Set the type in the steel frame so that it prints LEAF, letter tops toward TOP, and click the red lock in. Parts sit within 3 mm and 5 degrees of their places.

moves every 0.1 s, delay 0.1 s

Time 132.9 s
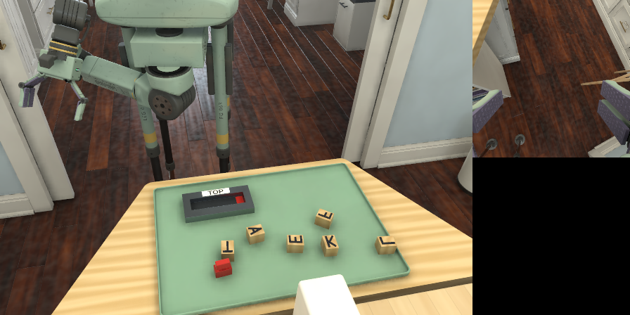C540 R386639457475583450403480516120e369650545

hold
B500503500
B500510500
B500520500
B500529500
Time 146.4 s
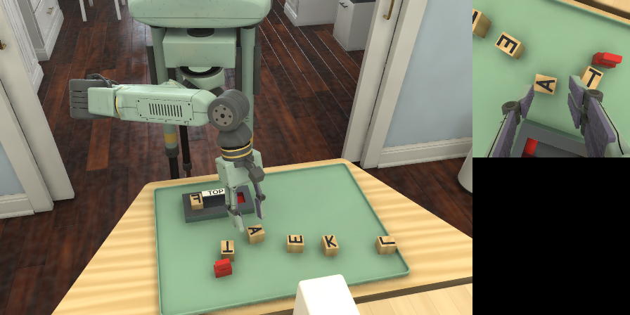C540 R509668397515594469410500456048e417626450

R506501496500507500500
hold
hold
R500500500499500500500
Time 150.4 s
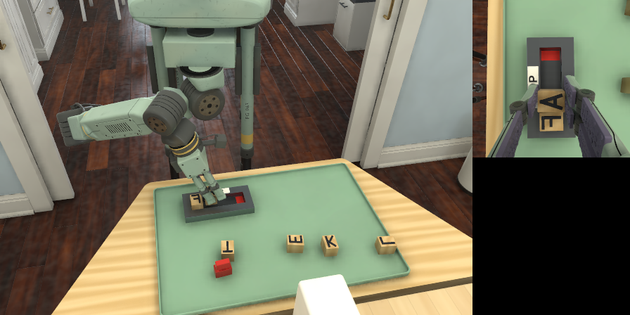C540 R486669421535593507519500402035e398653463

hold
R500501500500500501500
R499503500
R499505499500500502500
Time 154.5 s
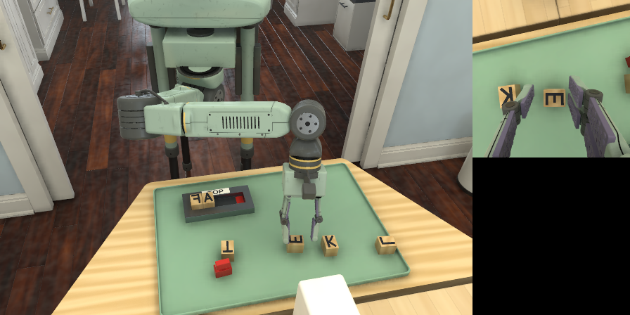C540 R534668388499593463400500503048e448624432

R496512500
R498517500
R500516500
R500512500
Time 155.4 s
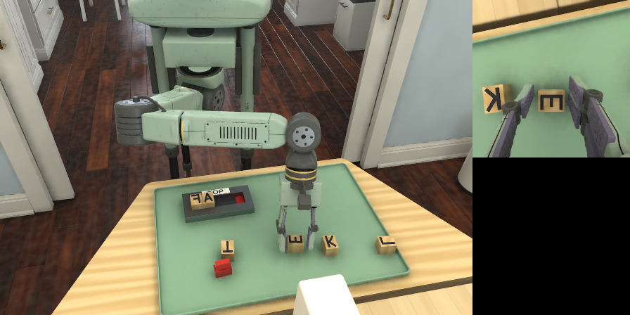C540 R533676388499593463400500503048e446628431

R500500500500500500460
R500500500500500500460
hold
hold
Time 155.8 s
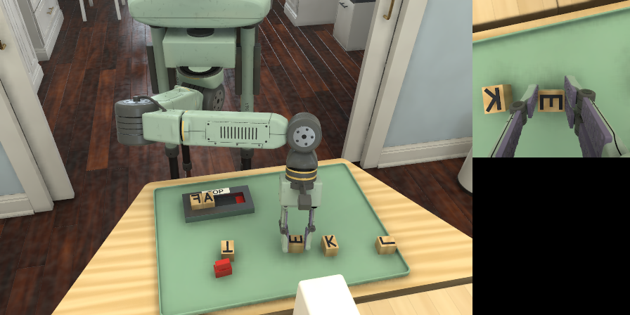C540 R533676388499593463400500503035e447627431

hold
hold
R499497501500499500500
R495486505500493500500
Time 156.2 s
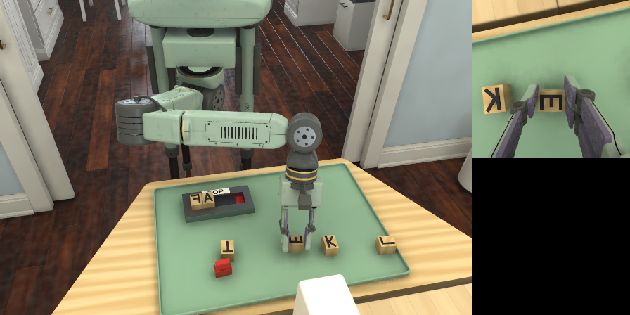C540 R533676388498593463400500503035e447627431

R489474510500485500500
R479478518500473499500
R470488525501461500500e447522518
R463497530501453500500e440537521
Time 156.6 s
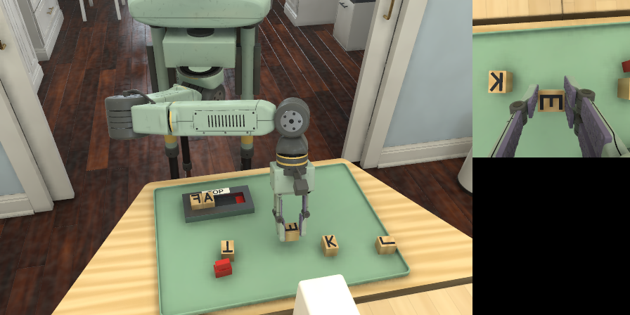C540 R529668392506593463402500482035e438627435

R462500532501451500500e446543522
R462501533501451500500e453545523
R462501534501450500500e464545521
R461502534501450501500e473544518
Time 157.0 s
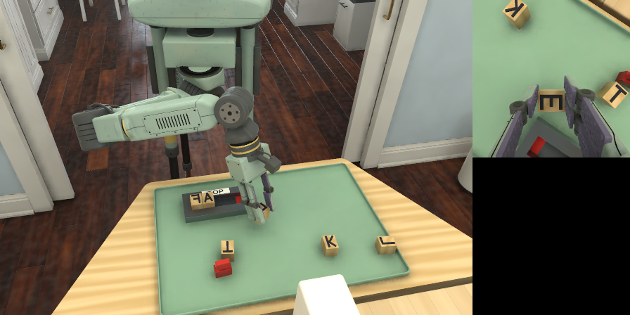C540 R513667405528593476435500424035e415643445

R462504533501451501500e479537517
R465505530501456501500e481521519
R472505524501464500500e484505519
R482504515501477501500e488495515
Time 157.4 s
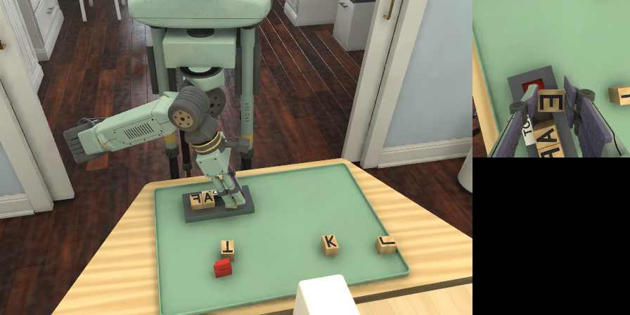C540 R498668419537593498497499400035e405658453

R491504507501489501500e495492508
Re497495504
R500500501500499500500
hold
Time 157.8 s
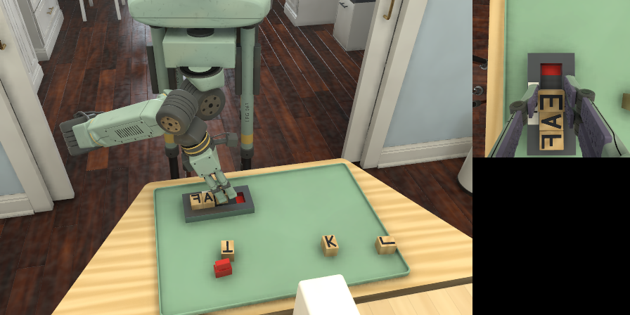C540 R493669423536593507519500402035e402656457

R500500500
hold
R499503499
R498506499
R498508500
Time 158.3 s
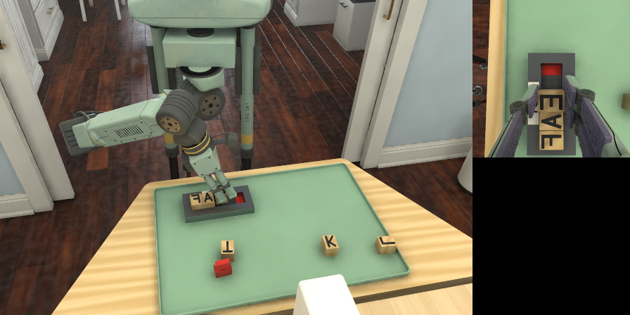C540 R493670423536593507519500402035e401656457

R499508500500500501500
R499508500
R499508500
R498505499
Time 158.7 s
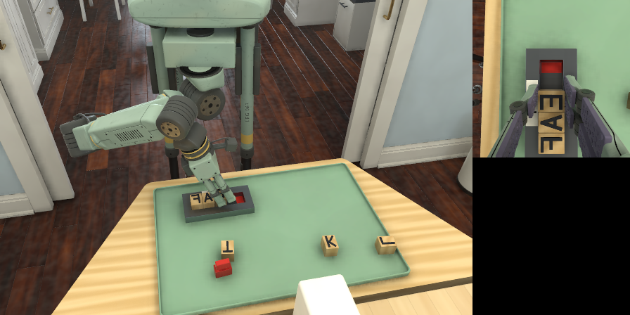C540 R492673423535593507519500402035e401658458

R497502499
hold
hold
hold
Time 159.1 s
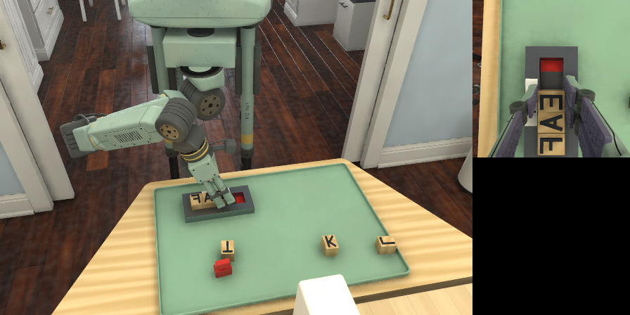C540 R492674423536593507520500402035e401659458

R499502500501500500513
hold
hold
R499502499
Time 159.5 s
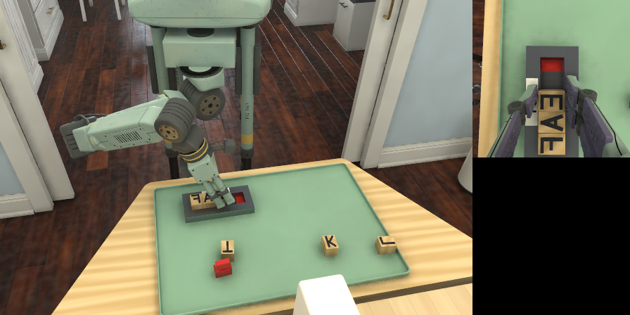C540 R492674423536593507520500402041e400659459

hold
hold
R501493499500501500500
R503479498500502500500
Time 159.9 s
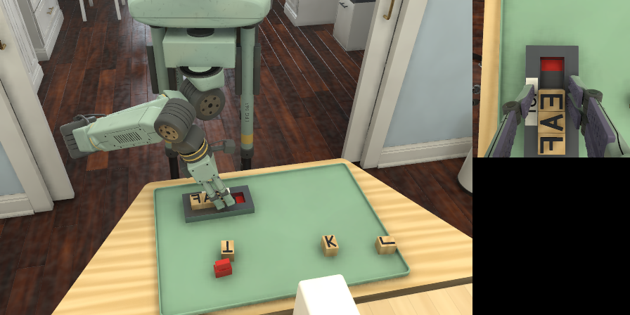C540 R491674423536593507520500402047e400659459

R513472495500507500500
R528478490500515500500
R544489484500523500500
R555496479500529500500
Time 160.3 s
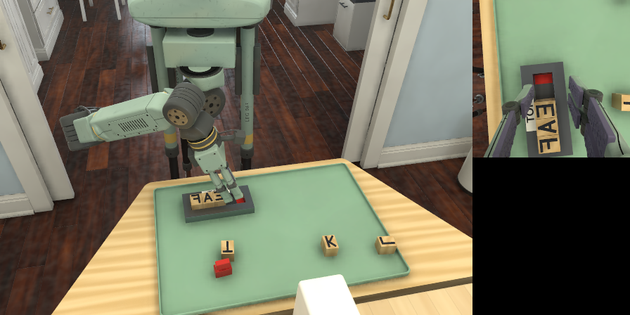C540 R499665420536593502505500400048e404651455

R562499477500533499500
R565500476499534499500
R565500476499534499500e549463474
R564500476499534498500e558478469
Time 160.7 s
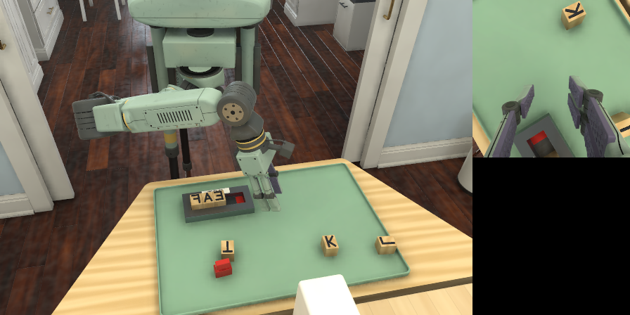C540 R525664410533593486460500408048e418634445

R566500476498535498500e568492464
R566501476498534499500e575502465
R566502476498534499500e580499474
R566504475498534499500e584503481
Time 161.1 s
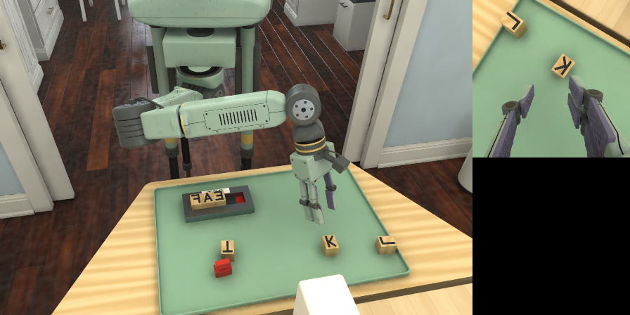C540 R552665400523593471422500438048e446629431

R565506475498533499500e585502490
R563508477499532499500e587501499
R553507480498528500500e574501507
R538505486498520500500
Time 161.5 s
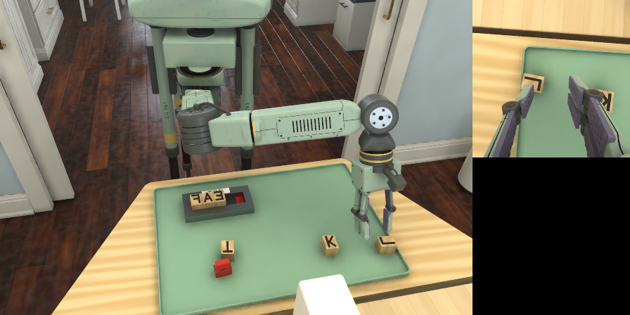C540 R578667390508593463402500480048e481629426

R521503491498511500500
R507502496
R501501499499501499500
hold
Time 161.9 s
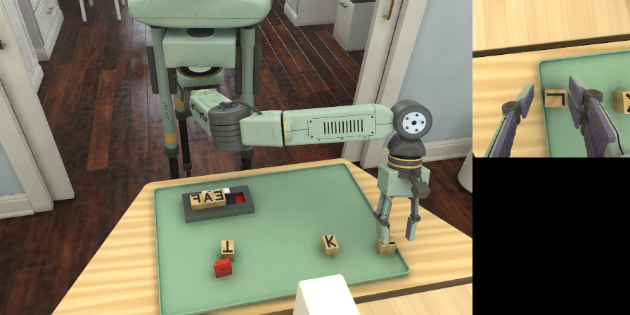C540 R586668387502592461400499494048e498629429

hold
R497503500
R494506501
R495512500
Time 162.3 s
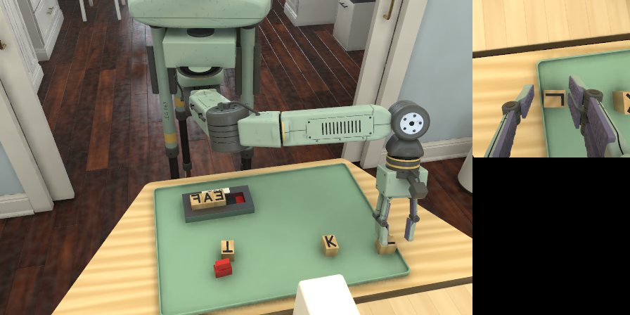C540 R585669387503592461400500494048e497630429

R498517500
R500517500
R500512500
R499506500
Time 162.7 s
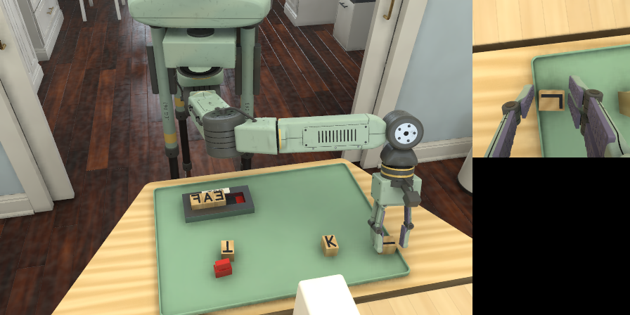C540 R584675387503592461400500494048e494632427

hold
hold
hold
R500500500500500500460
R500500500500500500460
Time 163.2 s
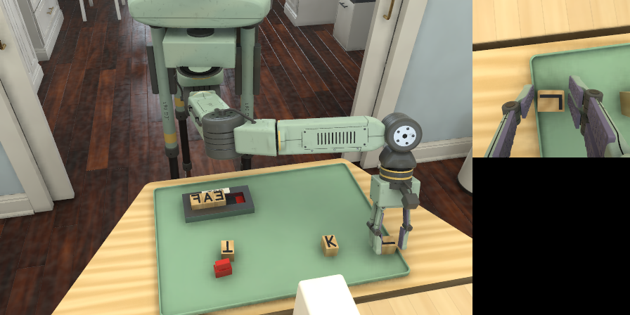C540 R584676387503592461400500494048e494633427

R500500500500500500460
R500500500500500500460
hold
hold
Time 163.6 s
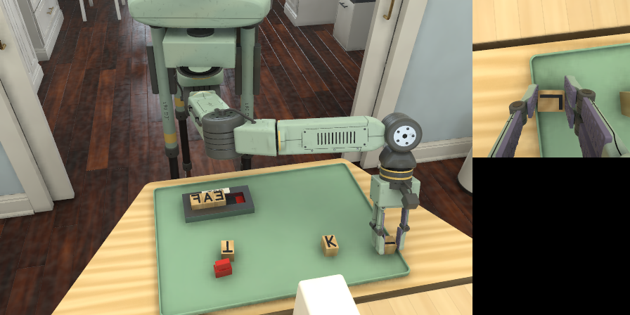C540 R584676387503592461400500494035e494633427

hold
hold
R499492501
R497477501500498500500
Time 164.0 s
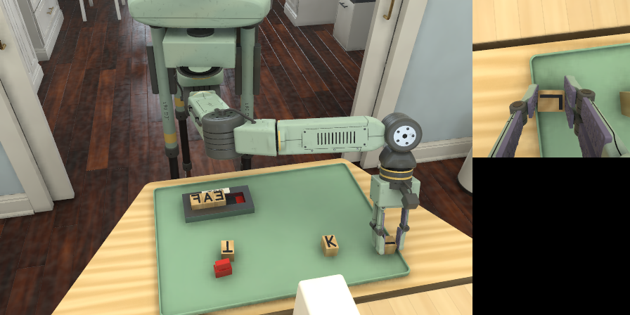C540 R584676387503592461400500494035e494633427

R487471506500492500500
R471478512501483500500
R454489519500474500500
R441496524501466500500
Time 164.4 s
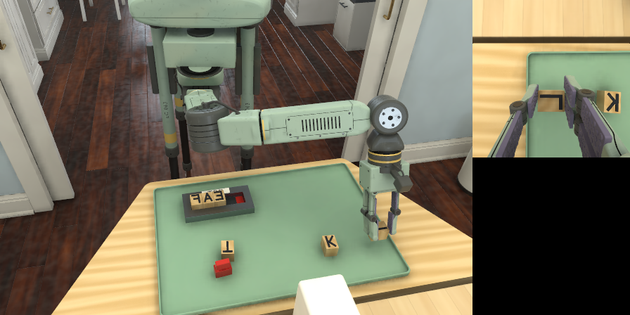C540 R576666391509592462403500477035e486628427

R435500528501462501500e411519501
R431501530501460501500e412529507
R431501530501460501500e418535514
R432501530501460501500
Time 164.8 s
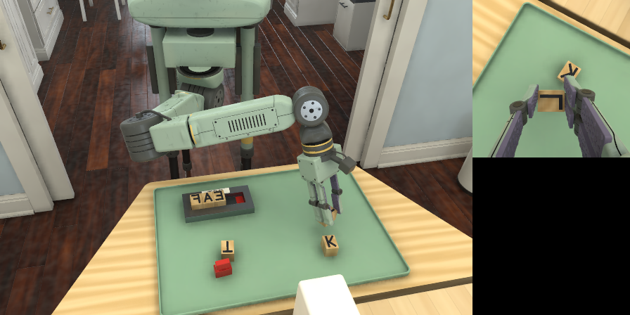C540 R549666402528592471428500431035e451635427

R432503530501460501500
R433505530501460501500
R432506530501460500500e452547529
R434507529501461501500e457538532
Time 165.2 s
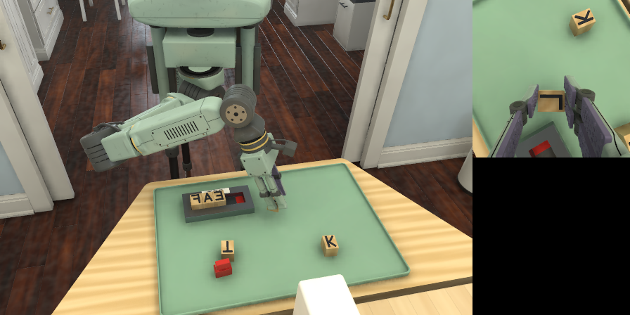C540 R521667415539592490476499403035e422651437

R445507524501467501500
R462505517501477501500
R477504511501486501500
R490502505
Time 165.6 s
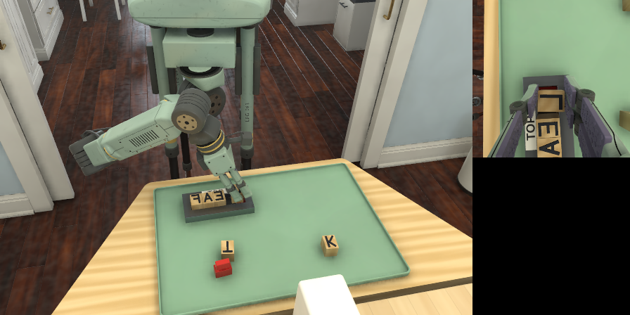C540 R501669423539592506516499401035e409664448

hold
hold
R499503499
R498505499
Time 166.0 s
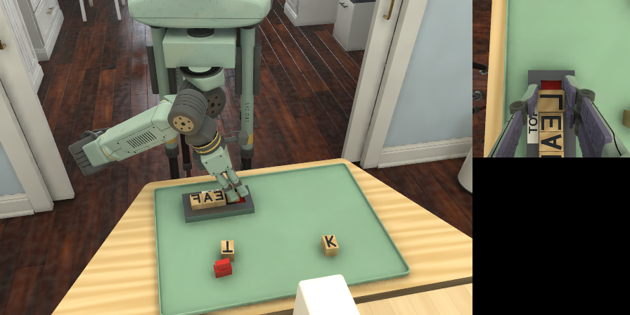C540 R500669424539592507519500402035e408665449

R498507499
R498508500500500501500e486479514
R499509500e487478514
R498508500
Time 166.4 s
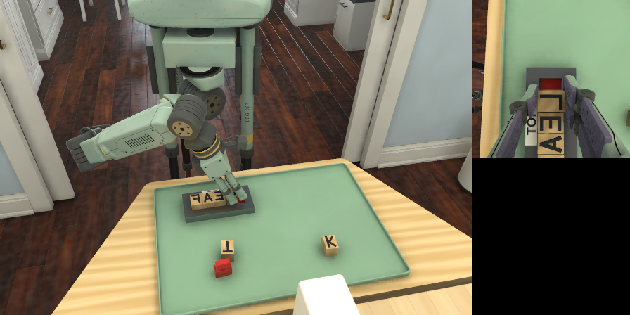C540 R499673424538592508519500402035e406664451

R498506499
R497502499
hold
hold
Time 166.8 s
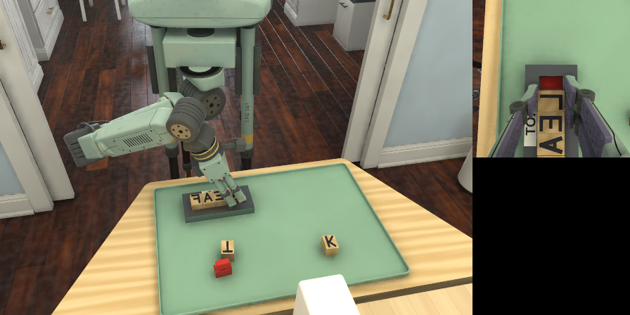C540 R498674424538592507520499402035e404662454

hold
R499502499501500500510
R499502499501500500507
hold
hold
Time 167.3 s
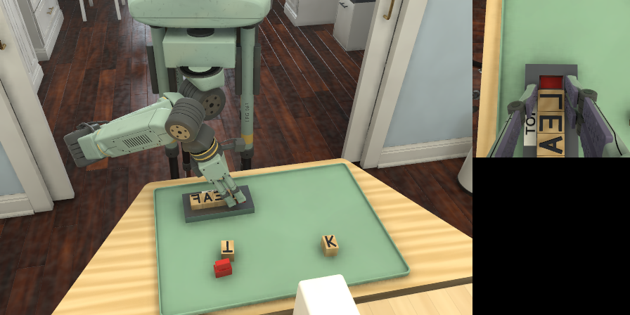C540 R498674424539592508520500402041e404662454

R499494499500502501500
R499480497500503501500
R498474489500510500500
R497480475500522499500
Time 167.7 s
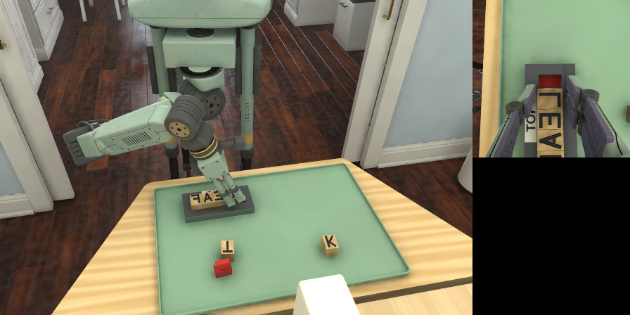C540 R498671423538592507518500402042e404660454

R495491461500535498500
R494498451500544498500
R493501444499550498500
R494502443499551499500
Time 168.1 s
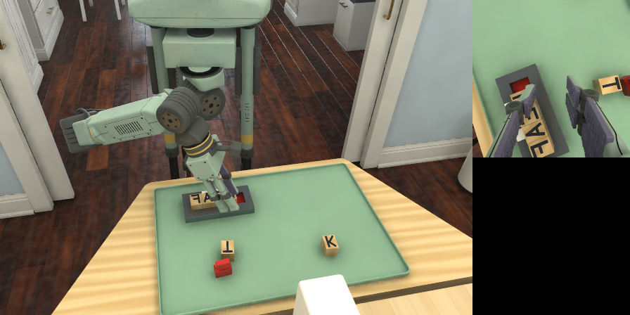C540 R496665408539591489473500404042e403651456

R494503442498551499500
R495504445498549499500e517472489
R496504454497541499500e519477487
R498503467497529500500e516484489
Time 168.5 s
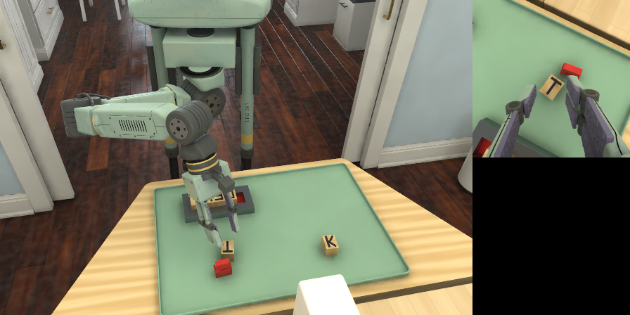C540 R494667385523591465416501446042e408639454

R499501481498517500500
hold
hold
hold
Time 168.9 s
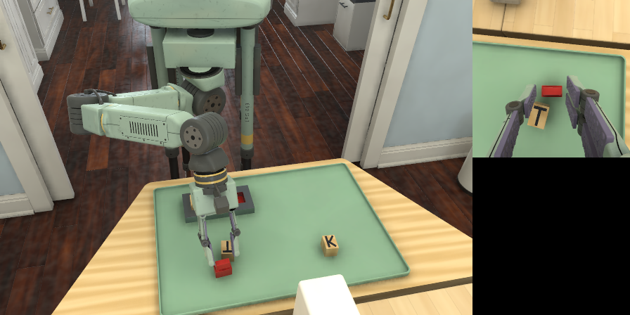C540 R493667376513590458404500472042e413634450

R499510500
R499519500
R499521500
R500515500
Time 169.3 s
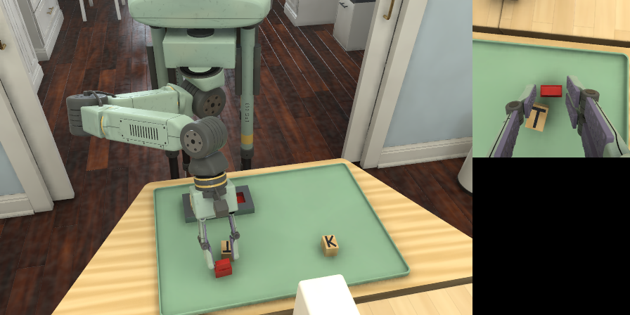C540 R493671376513590458404500471042e412636450

R501508500
hold
hold
hold
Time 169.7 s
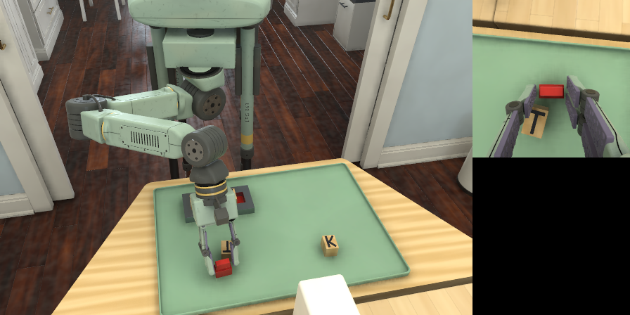C540 R493675376513590458404500471042e411638450

R500500500500501500460
R500500500500501500460
R500500500500500500460
R500500500500500500462
hold
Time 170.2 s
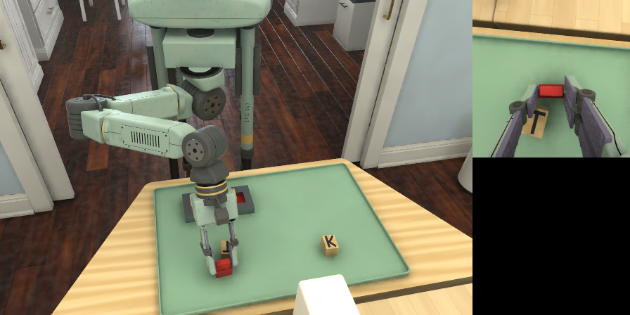C540 R493675376512590458404500472035e411638450

hold
hold
hold
R500492501
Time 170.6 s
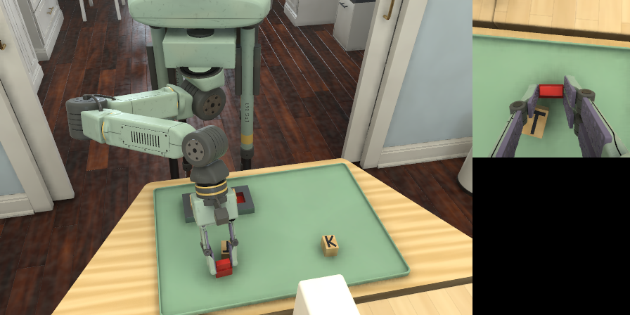C540 R493675376512590458404500472035e411638450

R500477503500502500500
R502461510500509500500
R506451521500520500500e515468500
R510452533500531500500e522467496
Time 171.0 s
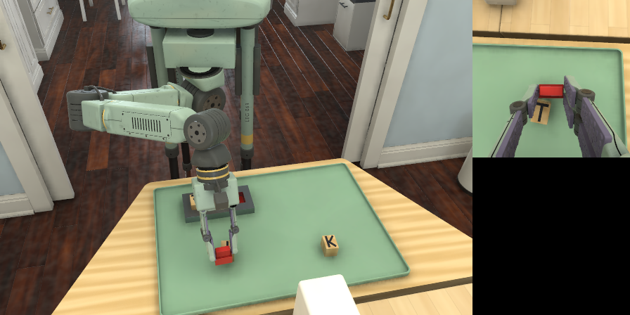C540 R493664378509590457402500481034e413633451

R512463543500540500500e528461498
R513477548501545501500e533460498
R513491548501546501500e535472491
R513499547501547500500e536476490
